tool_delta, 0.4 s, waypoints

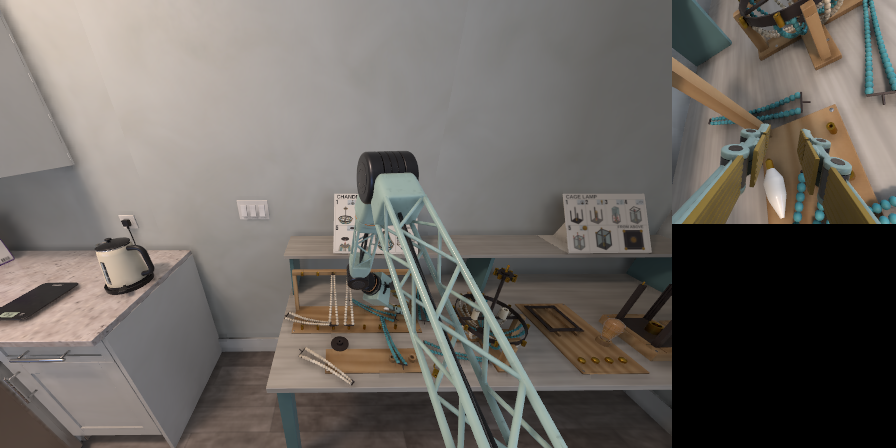R 313 792 794, 68 70 24, -25 52 -81, 39. Base. Camera 881, 0 42 91, 100 0 0

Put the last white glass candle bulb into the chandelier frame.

R441485492509494453500 B500500500
